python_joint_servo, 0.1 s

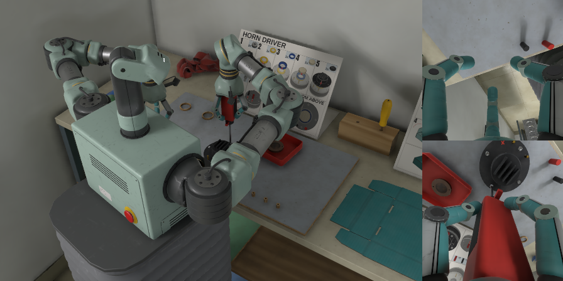R joints 89 -8 -80 73 -135 121 113, 471 141 996, -1 3 -100, -30 95 3, 39, tips 0 -26 144, 28 11 145, -23 13 145. L joints 94 77 -96 134 -125 107 -51, 330 356 946, -1 0 -100, 29 -96 0, 60, tips 0 38 146, 33 -19 146, -33 -19 146. Torso joints 367. Base. Camera -456 -784 1986, 51 57 -64, 71 -70 -5
right.servo_j([1.557, -0.147, -1.401, 1.275, -2.348, 2.105, 1.965])
right.gripper.move(0.039)
right.move_thumb(0.000, -0.026, 0.144)
right.move_index(0.028, 0.011, 0.145)
right.move_middle(-0.023, 0.013, 0.145)
left.servo_j([1.634, 1.352, -1.672, 2.332, -2.181, 1.864, -0.894])
left.gripper.move(0.060)
left.move_thumb(0.000, 0.038, 0.146)
left.move_index(0.033, -0.019, 0.146)
left.move_middle(-0.033, -0.019, 0.146)
torso.move(0.367)
base.move(0.000, 0.000, 0.000)

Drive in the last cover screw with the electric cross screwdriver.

right.servo_j([1.542, -0.147, -1.407, 1.274, -2.353, 2.095, 1.969])
right.gripper.move(0.025)
right.move_thumb(0.000, -0.003, 0.133)
right.move_index(-0.008, -0.005, 0.124)
right.move_middle(0.010, -0.002, 0.124)
left.servo_j([1.635, 1.352, -1.672, 2.330, -2.180, 1.865, -0.896])
left.move_index(0.033, -0.019, 0.147)
